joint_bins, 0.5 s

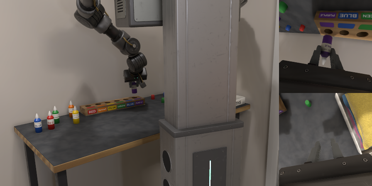R joints 78 32 -115 111 -59 -32 160, 455 -222 128, 21 1 -98, 7 -100 0, 30. L joints 74 -3 -128 75 -28 -52 -25, 618 -10 112, 74 -11 -66, 11 99 -5, 27. Torso joints 870. Base. Camera -845 392 425, 93 -27 -23, -29 -96 -4

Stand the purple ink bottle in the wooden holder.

129 128 128 129 127 128 129 70 119 127 131 109 143 134 99 54 127 128 128 128
